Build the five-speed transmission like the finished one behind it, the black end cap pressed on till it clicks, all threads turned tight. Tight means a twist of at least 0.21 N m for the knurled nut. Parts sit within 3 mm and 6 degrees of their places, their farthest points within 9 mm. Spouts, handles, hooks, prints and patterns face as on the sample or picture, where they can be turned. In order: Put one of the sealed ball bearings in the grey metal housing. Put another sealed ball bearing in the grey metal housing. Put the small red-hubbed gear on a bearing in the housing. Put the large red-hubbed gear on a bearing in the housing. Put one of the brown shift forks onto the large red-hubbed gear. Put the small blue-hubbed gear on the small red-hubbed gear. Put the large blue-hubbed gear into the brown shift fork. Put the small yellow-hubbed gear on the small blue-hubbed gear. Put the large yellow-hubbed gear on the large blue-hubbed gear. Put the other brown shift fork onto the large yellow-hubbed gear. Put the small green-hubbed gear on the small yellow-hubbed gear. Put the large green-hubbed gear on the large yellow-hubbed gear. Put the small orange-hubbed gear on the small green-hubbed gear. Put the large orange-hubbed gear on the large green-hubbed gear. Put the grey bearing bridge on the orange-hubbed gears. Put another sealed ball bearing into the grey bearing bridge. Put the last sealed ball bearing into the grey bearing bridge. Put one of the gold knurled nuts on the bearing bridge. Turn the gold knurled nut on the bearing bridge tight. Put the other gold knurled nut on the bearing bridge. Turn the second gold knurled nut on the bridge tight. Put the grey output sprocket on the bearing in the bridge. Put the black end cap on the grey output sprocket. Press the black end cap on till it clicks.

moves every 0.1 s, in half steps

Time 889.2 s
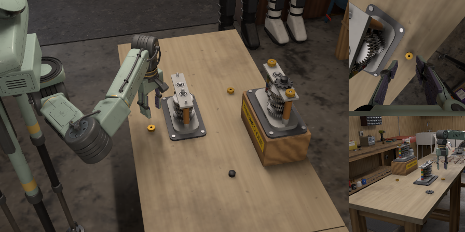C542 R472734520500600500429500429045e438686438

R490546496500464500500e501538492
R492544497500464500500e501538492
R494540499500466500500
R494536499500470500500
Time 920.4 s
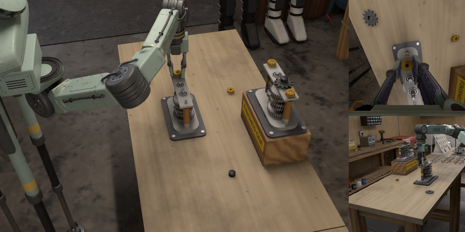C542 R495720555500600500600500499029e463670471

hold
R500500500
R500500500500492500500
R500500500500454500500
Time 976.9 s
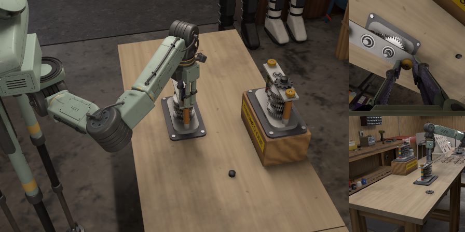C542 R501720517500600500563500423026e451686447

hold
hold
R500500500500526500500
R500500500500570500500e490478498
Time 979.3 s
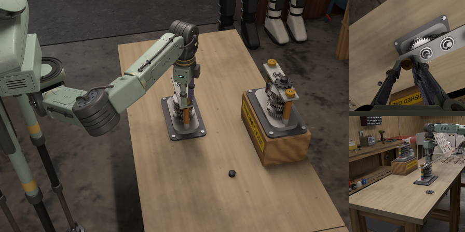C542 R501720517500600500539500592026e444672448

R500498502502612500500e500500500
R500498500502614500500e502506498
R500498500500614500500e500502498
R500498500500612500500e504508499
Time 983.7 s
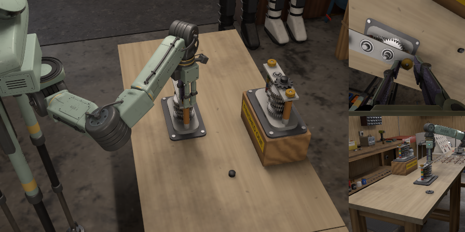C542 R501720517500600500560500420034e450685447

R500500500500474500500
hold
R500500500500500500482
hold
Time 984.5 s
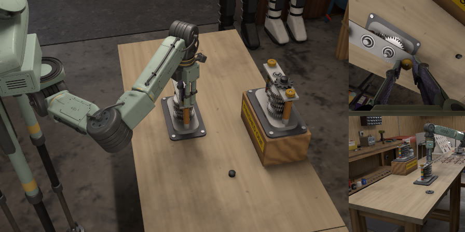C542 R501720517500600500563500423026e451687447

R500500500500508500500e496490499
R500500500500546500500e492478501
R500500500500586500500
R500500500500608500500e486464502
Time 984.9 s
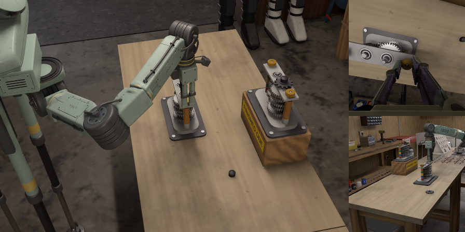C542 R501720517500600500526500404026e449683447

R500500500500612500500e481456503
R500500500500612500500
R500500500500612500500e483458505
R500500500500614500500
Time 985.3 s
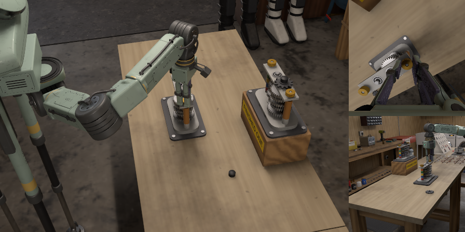C542 R501720517500600500448500415026e445675447

R500500500500614500500e493484503
R500500500500612500500
R500500500500612500500e502504500
R500500500502612500500
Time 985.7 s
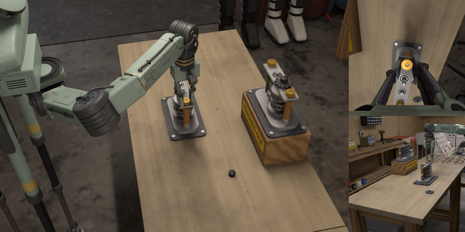C542 R502720517500600500402500480026e444672448

R500500500502614500500e502506498
R500498500500614500500e504508499
R500498500500614500500e502504500
R500498500500614500500e502502500
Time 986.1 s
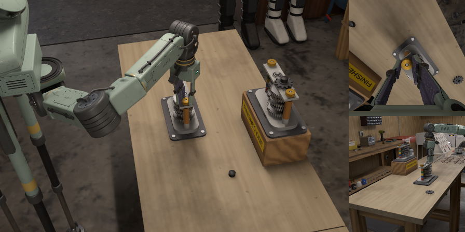C542 R502720517500600500418500557026e445673448

R500498500502612500500e500498500
R500498502502616500500e500500500
R502498502502608500500e500500500
R500500502500568500500
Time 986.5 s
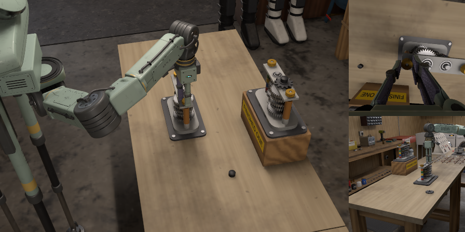C542 R501720517500600500480500598027e445673448

R500500500500528500500
hold
hold
R500500502500500500510
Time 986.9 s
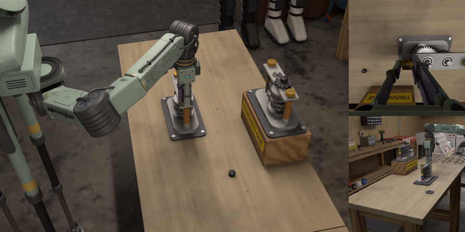C542 R501720517500600500486500599026e445673448

R500500502500500500508
hold
hold
R500498498
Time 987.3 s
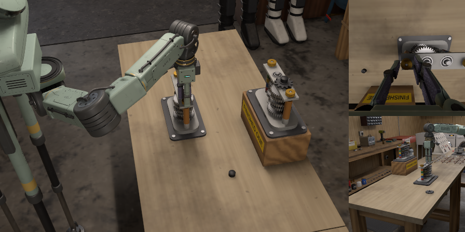C542 R501720517500600500486500599034e445672448

R500488498
R500476500
R498460502
R497452506500498500500
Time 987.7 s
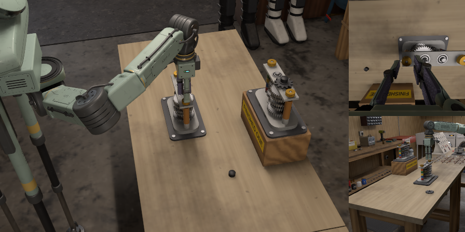C542 R501714517500600500486500599034e444671449

R486458524500490500500
R472474546500482500536
R461490567500474500500e516486525
R452500583500468500500e525488532
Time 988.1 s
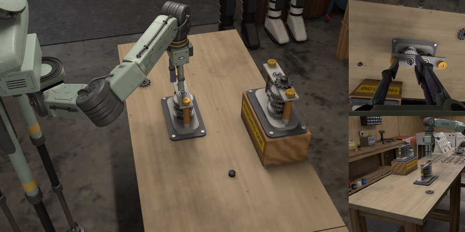C542 R495709528500600500471500596044e447668452

R447508591500466500500e532492538
R446514593500466500500e548516540
R447518589500468500500e557532546
R447524591502466500500e554526551
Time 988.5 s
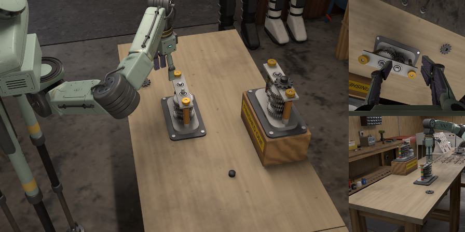C542 R484712547501600500449501586070e456670461

R449528587502468500500
R447532587500466502500
R447538587500466502500
R452542585502466500500e537510569
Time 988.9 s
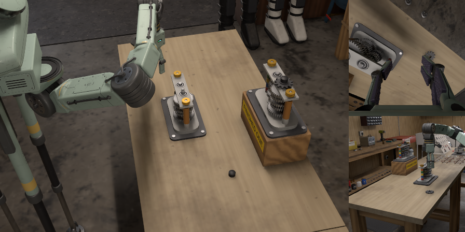C542 R473720565500600499429500571070e466672475

R453548579502468500500e533512568
R455556578502466500500e533518570
R458564572502466500500
R463570565502468500500
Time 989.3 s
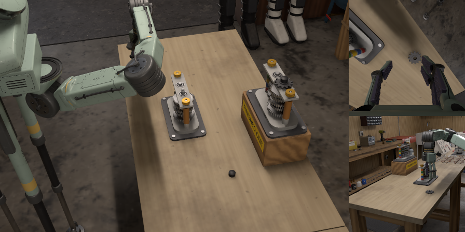C542 R463732581500600500414500551070e473676490

R472572548500470500500
R480570533500474500500e518532537
R487556520502480500500
R495536507502488500500
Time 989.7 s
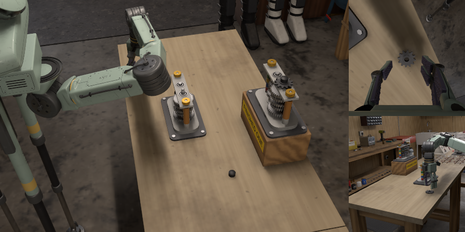C542 R459745588500600500407500536070e477682499

R500516502
hold
R500500500
hold
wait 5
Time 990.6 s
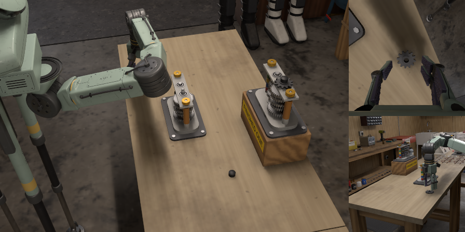C542 R459747588500600500406500535070e477684499

R502508498
R502516498
R502528500
R502534500
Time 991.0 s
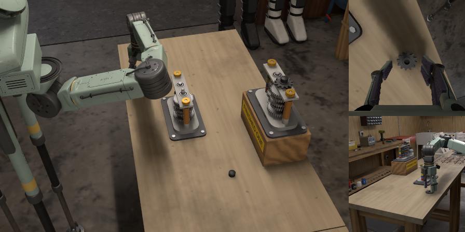C542 R460751588500600500406500535070e478686499

R500530500
R500518500
R500510500
hold
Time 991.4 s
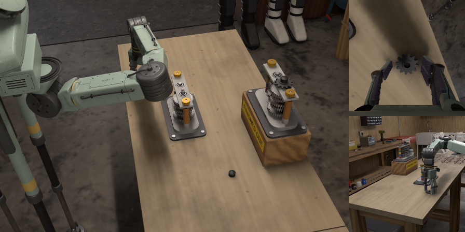C542 R460754588500600500406500535070e479688499

R500500500
R500500500500498498470
hold
R500500500500500500500
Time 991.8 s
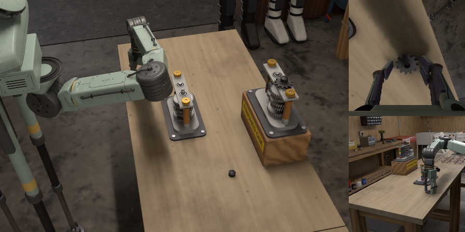C542 R460754588500600500406500534063e479688499

hold
hold
hold
hold
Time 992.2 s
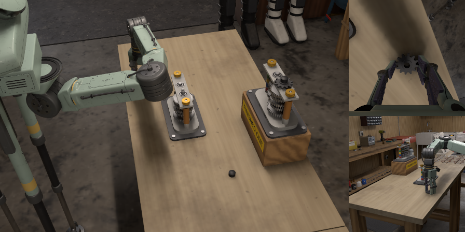C542 R460754588500600500406500534053e479688499

hold
R500498500
R500486500e496486499
R500470498
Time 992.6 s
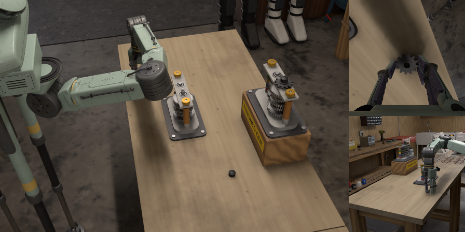C542 R460753588500600500406500534053e478687499

R503444492
R510420485500498500500
R518406475500496500500e483460467
R526402462500496500500e478460458
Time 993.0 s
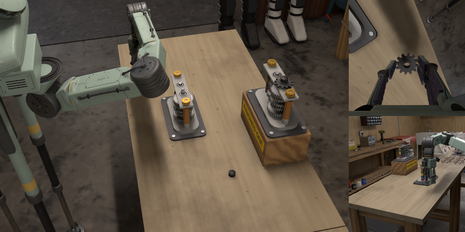C542 R463736584500600501406500533053e476681495

R535406449500496500500e478470450
R540414440498494500500e476476446
R545424432498494500500e475482441
R548434429498494500500e477492444
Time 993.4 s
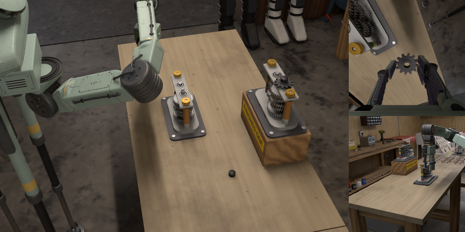C542 R471718570500600501404500529053e471676483

R553442422e475498441
R558450418498496500500e475502441
R559460412500494500500e475508443
R561470411500494500500e465496442
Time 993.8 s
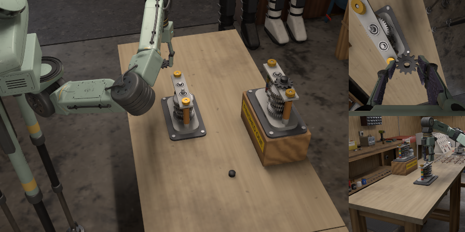C542 R483708553500600501403500525053e466676471

R564484407498496500500e457488440
R563496409498496500500e462498447
R556512416498496500500e471512453
R550524427e468500458
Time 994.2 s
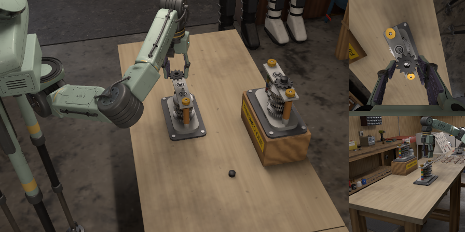C542 R496709534499600500403499522053e458677459

R534528451498498498500e474494471
R516524476500498498500e486502484
R505514493
hold
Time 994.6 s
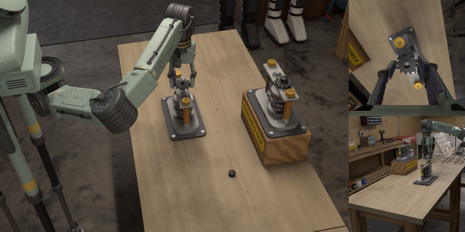C542 R499713529500600500402500521053e454677455

R500500500
hold
R500502500
R500508502
R500516502
R500520500
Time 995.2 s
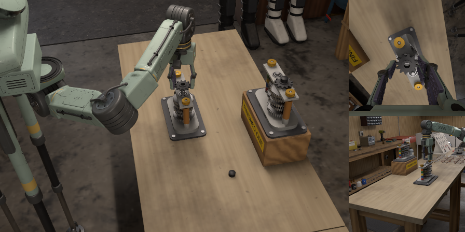C542 R499715530500600500402500521053e455678455

R500522500
R500524500
R500522500
R500520500
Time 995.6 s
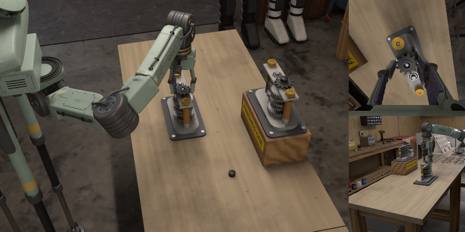C542 R499719530500600500402500521053e455681454

R500516500
R500508500
hold
hold
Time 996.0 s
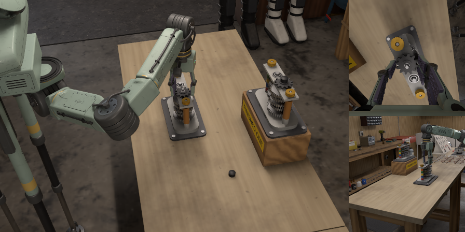C542 R499721530500600500402500522052e455682453

R500502500500500500510
hold
R500502500
Re496492499
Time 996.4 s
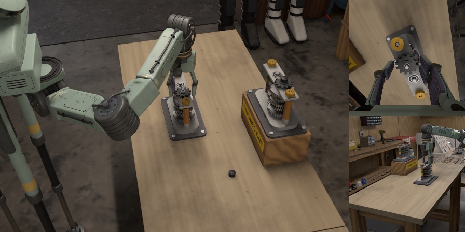C542 R499722530500600500402500522063e455682453

R500494500
R500482500
R500470498
R499460494
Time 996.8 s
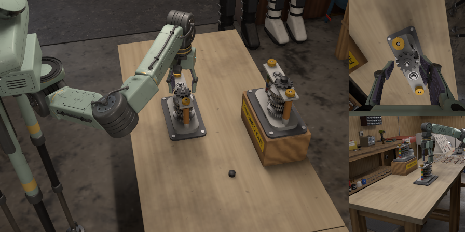C542 R499717529500600500402500521063e455680454

R504460474500502500500
R511470447e477492480
R517486422500504500478e467502466
R523500409500504500500e462506461
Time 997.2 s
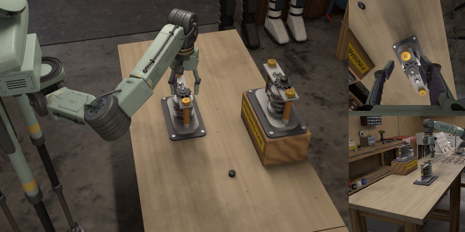C542 R502712517500600501403500524059e450678450

R530508402500504500500e453490464
R536514401498504500500e456490469
R542520405498506500500e472506475
R548526406500506500500e483520479
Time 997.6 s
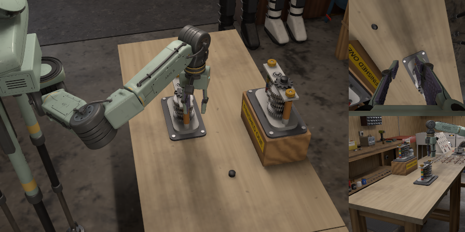C542 R510716497500600500404500527041e442678443

R551532411500506500500e496524487
R554536416498506500500e501524492
R559544422e509526497
R562548429498504498500e518528503
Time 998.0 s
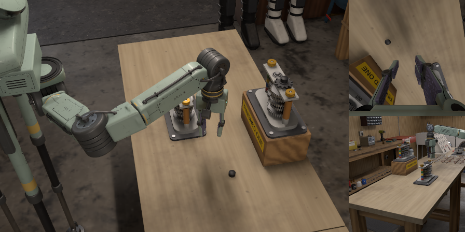C542 R521724479499600500405499530041e442684441

R563556435498506498500e525530508
R562566441498506498500e529534511
R552570454e527534510
R542572468498502498500e521536507
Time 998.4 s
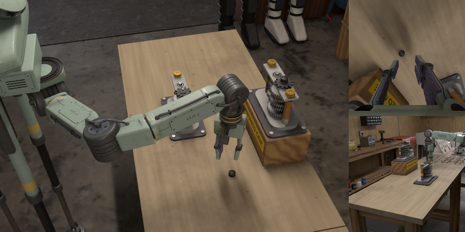C542 R533737467499600500406499533041e447691443

R528562480e515530505
R515546492500502498500
R504526499
hold
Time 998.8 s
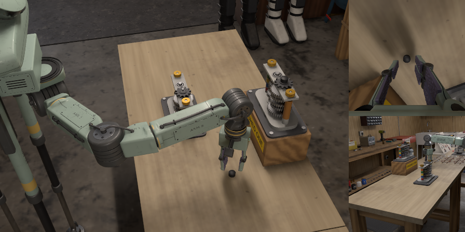C542 R536746466500600500406500534041e449696443

R500502500
hold
hold
R500506500
R500516498
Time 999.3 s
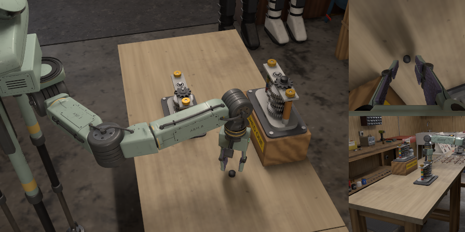C542 R536747466500600500406500534041e449696443

R500528498
R500534498
R500530500
R500522500
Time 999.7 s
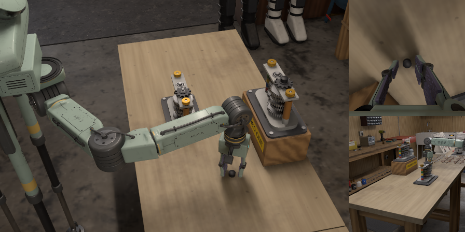C542 R536753465500600500406500534041e449700442

hold
hold
hold
R500500502500500500470
hold
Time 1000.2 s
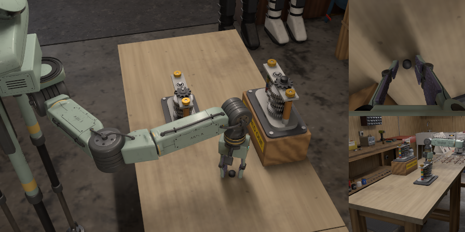C542 R536754465500600500406500534039e449701442

R500500500
hold
hold
hold
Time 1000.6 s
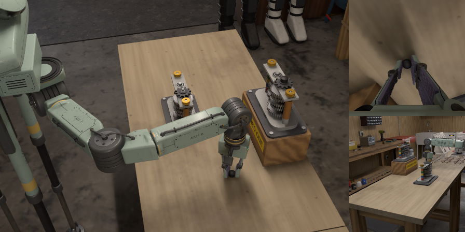C542 R536754465500600500406500534021e449701442

hold
hold
R500492500
R500480500e500482502
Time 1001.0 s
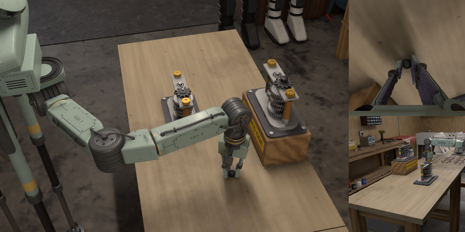C542 R536753465500600500406500534020e449701442

R497456506
R494430513
R488410524
R477404539500500502500e498448510
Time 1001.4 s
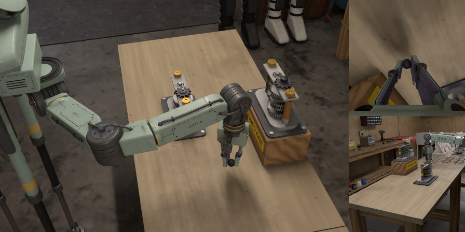C542 R535740468501600500406501534020e448694443

R469404552e496442512
R463412563
R460420572
R457430578
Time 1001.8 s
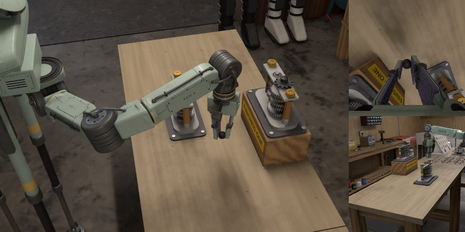C542 R527721481501600500406501534020e447683445

R452438585e498462514
R449446591e497462516
R446456593e501466516
R446468595e507474519
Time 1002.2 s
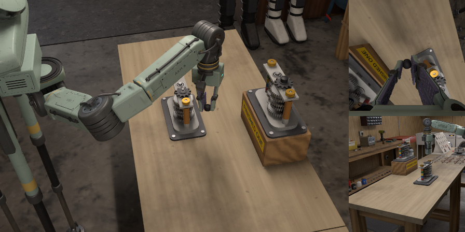C542 R517709499501600500406501534020e447676448

R445478599e511478522
R443490600e514482525
R446504595e515486523
R449520587e517494521
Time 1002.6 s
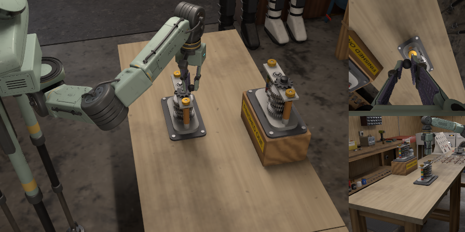C542 R505707520500600499406501534020e449671453

R463528567e516500517
R477530543
R491522519
hold
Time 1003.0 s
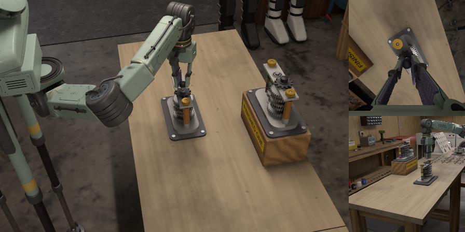C542 R499712530500600500406500534020e452672455

hold
hold
R500506500
R500514500
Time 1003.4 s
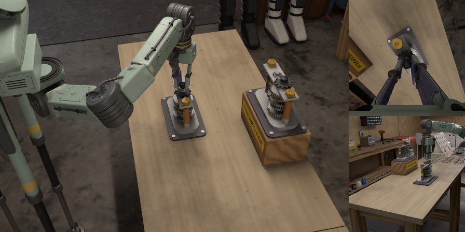C542 R499713530500600500406500534020e452672455

R500518500
R502518500
R500516500
R500514500500500500510
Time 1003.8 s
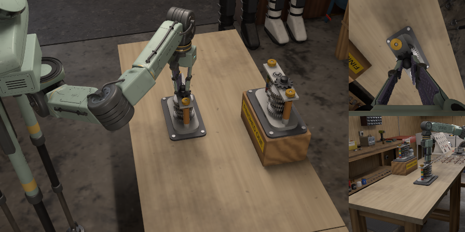C542 R499717530500600500406500534020e453674455

R500512500
hold
hold
R500496500
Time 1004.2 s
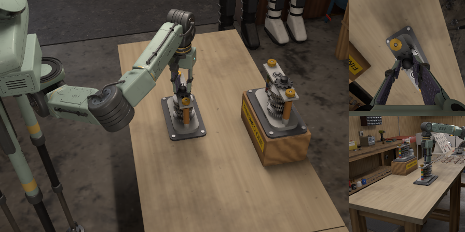C542 R499718530500600500406500534030e453675454

R498486502
R494476501
R496480501
R498490500
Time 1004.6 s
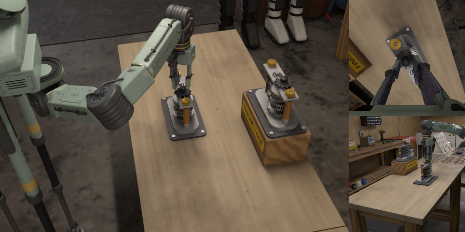C542 R499714530500600500406500534030e452673455

hold
hold
R500500500500500500470
hold
hold
